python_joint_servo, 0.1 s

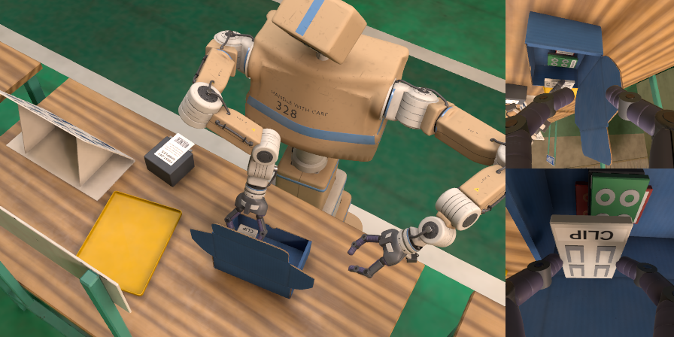R joints 107 -6 -114 102 -71 -20 107, 439 -50 954, 53 0 -85, 0 100 0, 50, tips 0 -34 146, 0 33 147. L joints 117 66 -115 106 -43 29 -17, 435 260 1068, 24 -67 -71, 94 33 1, 29, tips 0 23 146, 0 -22 146. Torso joints 528. Base. Camera 1107 272 2333, -53 -23 -81, -40 92 0
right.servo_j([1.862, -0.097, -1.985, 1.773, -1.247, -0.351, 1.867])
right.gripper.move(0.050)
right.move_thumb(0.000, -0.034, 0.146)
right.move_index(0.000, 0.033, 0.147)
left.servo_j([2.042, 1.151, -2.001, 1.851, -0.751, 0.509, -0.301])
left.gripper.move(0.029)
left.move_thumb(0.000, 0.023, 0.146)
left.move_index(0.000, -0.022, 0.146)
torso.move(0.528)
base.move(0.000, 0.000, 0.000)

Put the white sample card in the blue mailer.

right.servo_j([1.794, -0.171, -2.014, 1.669, -1.219, -0.384, 1.842])
right.gripper.move(0.035)
right.move_thumb(0.000, -0.022, 0.144)
right.move_index(0.000, 0.015, 0.143)
left.servo_j([2.042, 1.150, -2.001, 1.851, -0.751, 0.509, -0.300])
left.move_thumb(0.000, 0.024, 0.146)
